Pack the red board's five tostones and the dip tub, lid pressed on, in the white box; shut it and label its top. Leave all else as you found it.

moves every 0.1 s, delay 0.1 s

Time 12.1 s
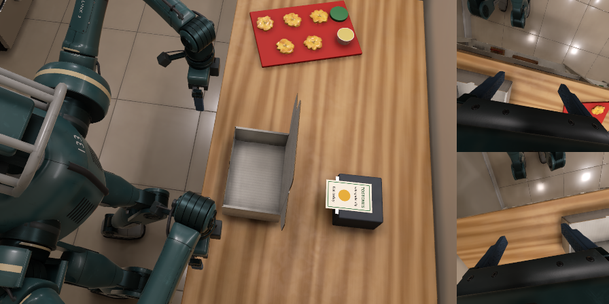C565 R485736306500600500511500599110e452692240 L483737406499600500512500599110e428676456

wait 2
L502500501500501499500
L505499503501502496500
L508499506502504494500e495498501
L510498508503506492500e492497500
L513497510504508490500e490497501
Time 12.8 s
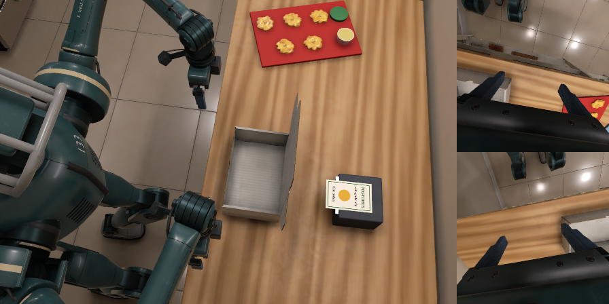C565 R485736306500600500512500599110e452692240 L486737408508600503517496598110e426676456

L516495512505510487500e489498502
L519493514506511485500e487498503
L521490515508513484500e485499504
L522487516510516482500e483500503
L523483517512518481500e481500504
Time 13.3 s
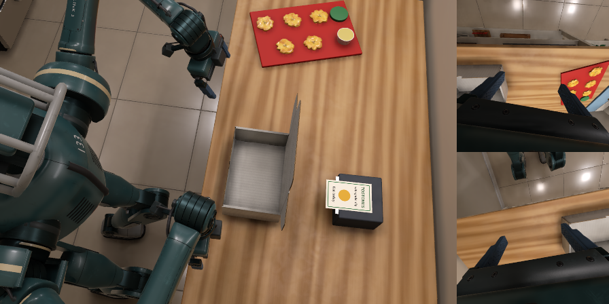C565 R485736306499600500512500599110e452692240 L496733415536593510536476590110e419675458

L522479517514519480500e480500504
L521475515517521479500e478501504
L520471513519522478500e477503504
L518468510522524478500e476505505
L514466507525525478500e475507505
